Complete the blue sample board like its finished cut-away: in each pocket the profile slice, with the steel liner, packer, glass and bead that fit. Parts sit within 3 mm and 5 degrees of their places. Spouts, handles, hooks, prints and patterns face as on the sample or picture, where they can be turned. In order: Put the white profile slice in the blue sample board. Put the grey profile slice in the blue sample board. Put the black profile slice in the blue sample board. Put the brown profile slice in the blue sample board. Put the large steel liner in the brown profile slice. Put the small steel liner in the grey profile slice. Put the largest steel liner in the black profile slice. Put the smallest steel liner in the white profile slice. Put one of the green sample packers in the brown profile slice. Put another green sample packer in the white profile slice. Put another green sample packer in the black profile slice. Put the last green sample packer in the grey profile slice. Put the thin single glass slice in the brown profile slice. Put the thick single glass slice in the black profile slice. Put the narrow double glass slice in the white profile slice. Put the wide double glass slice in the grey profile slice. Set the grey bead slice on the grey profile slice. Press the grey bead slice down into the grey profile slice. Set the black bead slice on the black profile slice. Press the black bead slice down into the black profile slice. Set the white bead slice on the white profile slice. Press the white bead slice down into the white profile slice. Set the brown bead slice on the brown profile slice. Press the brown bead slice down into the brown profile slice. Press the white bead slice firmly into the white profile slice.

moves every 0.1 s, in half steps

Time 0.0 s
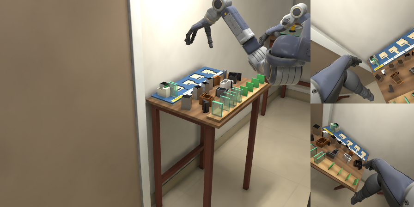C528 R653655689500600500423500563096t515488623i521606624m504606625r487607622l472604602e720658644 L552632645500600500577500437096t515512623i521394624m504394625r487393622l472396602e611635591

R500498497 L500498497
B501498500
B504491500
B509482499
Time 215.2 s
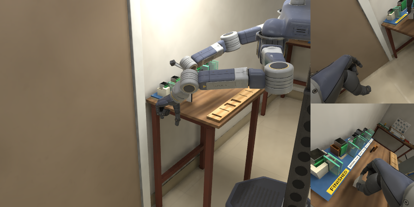C528 R541704665485598510552500586013t515526624i515566625m506544570r490540562l479540556e597642681 L510679545500600500572500431043t515493625i515414625m506457574r490460566l479461559e602619507

R502446517495464491500m500500497r500500497l500500498
R502448523495464491500e500468551
R501452528498464491500m500500497r500501497l500500498
R500454533498464491500
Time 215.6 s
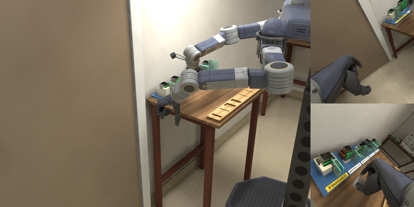C528 R541693670490599503527500596013t515526624i515566625m506544567r490540559l479540554e597636692 L510679545500600500572500431043t515493625i515414625m506457574r490460566l479461559e602619507

R499458538498464491500m500500497r500501498l500501498
R501462543499466490500
R502466547500466492500
R502470550500464492500m500501499r500501499l500501499
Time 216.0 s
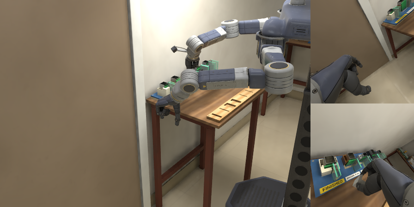C528 R541684679496600500500500600013t515526624i515566625m506544564r490541557l478541552e600631703 L510679545500600500572500431043t515493625i515414625m506457574r490460566l479461559e602619507

R500476551500464492500
R499482552500466492500e524476548
R500486554502466490500r500501499e524474545
R500490554503464492500
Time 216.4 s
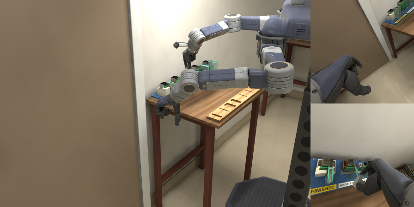C528 R540680690503600501474500596014t515526624i515566625m506545563r490542556l478541551e606626714 L510679545500600500572500431043t515493625i515414625m506457574r490460566l479461559e602619507

R500494554503464492500
R501498555503464492500
R501506555505464493500
R500512554505464493500
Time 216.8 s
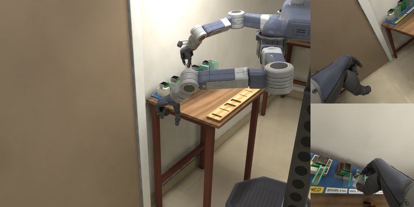C528 R540680702508599505448500586014t515526624i515566625m506545563r490543556l478541551e613624724 L510679545500600500572500431043t515493625i515414625m506457574r490460566l479461559e602619507

R500520548505466493500e530496530
R501526543503466495500
R501530531504470496500
R503528519504478496500
